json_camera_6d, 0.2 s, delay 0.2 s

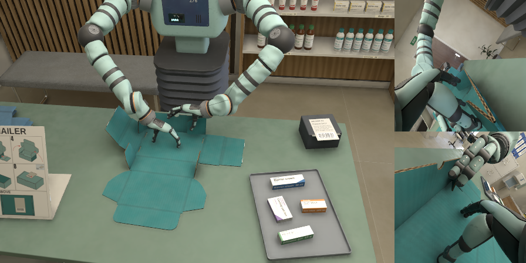R -118 41 1395, 6 78 62, 96 13 -25, 81, tips 12 -11 103, 18 90 104, 4 90 105. L -61 -35 1403, -46 67 59, 85 52 7, 81, tips 13 6 103, 18 -87 105, 4 -90 105. Base. Camera 967, -4 -75 -67
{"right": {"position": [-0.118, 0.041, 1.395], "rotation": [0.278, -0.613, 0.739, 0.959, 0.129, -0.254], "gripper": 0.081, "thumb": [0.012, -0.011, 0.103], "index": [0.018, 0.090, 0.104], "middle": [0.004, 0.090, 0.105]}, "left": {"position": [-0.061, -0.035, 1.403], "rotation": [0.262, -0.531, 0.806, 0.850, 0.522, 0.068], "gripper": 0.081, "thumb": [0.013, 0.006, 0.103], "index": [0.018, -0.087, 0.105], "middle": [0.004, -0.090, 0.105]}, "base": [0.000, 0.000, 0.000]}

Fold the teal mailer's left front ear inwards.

{"right": {"position": [-0.118, 0.048, 1.402], "rotation": [0.277, -0.618, 0.736, 0.960, 0.141, -0.243], "gripper": 0.074, "thumb": [0.014, -0.004, 0.105], "index": [0.018, 0.090, 0.105], "middle": [0.003, 0.091, 0.106]}, "left": {"position": [-0.062, -0.032, 1.402], "rotation": [0.262, -0.534, 0.804, 0.850, 0.522, 0.069], "gripper": 0.080, "thumb": [0.014, 0.006, 0.103], "index": [0.017, -0.089, 0.104], "middle": [0.004, -0.089, 0.105]}, "base": [0.000, 0.000, 0.000]}
